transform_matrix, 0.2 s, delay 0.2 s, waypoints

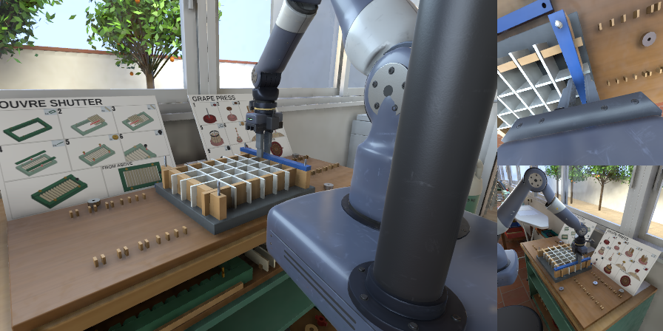R 546 -30 107, 0 0 -100, 27 -96 0, 19. Base. Camera -182 360 317, 87 -40 -29, -42 -91 2
matrix: 0.962 0.272 0.001 0.546 0.272 -0.962 0.001 -0.030 0.001 -0.001 -1.000 0.107; gripper: 0.019
base: 0.000 0.000 0.000

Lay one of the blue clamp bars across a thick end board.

matrix: 0.962 0.274 0.001 0.546 0.274 -0.962 0.001 -0.029 0.002 -0.001 -1.000 0.105; gripper: 0.029
